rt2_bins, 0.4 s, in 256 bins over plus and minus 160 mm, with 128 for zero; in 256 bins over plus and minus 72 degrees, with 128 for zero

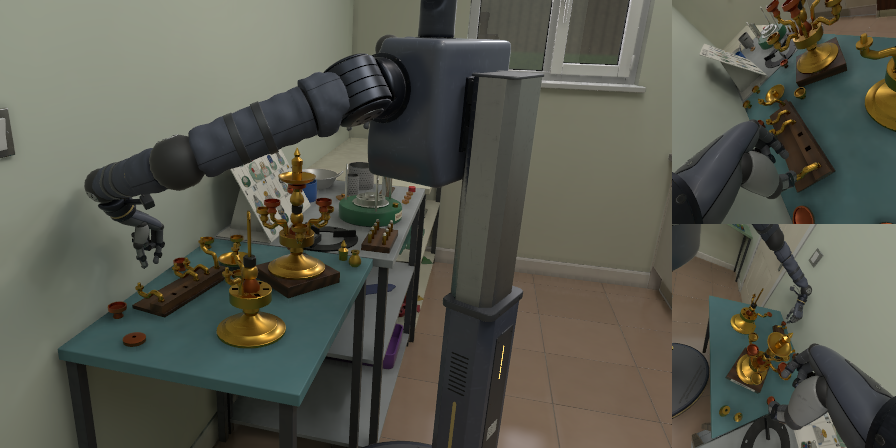R 373 -177 412, 0 0 -100, 28 96 0, 25, tips 15 19 124, 15 74 125, 6 44 74, -10 40 66, -21 40 59. L 554 362 130, -5 5 -100, -26 96 6, 10, tips 15 -29 124, 15 -65 126, 6 -43 74, -10 -40 66, -21 -39 59. Base. Camera -552 1018 656, 60 -73 -33, -76 -65 3

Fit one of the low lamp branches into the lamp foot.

0 128 128 128 128 128 128 191 128 128 128 128 128 128 128 128 128 128 128 128 128 128 128 129 128 123 128 128 128 227 128 128 128 128 128 128 128 128 128 128 128 128 128 128 128 128 128 128
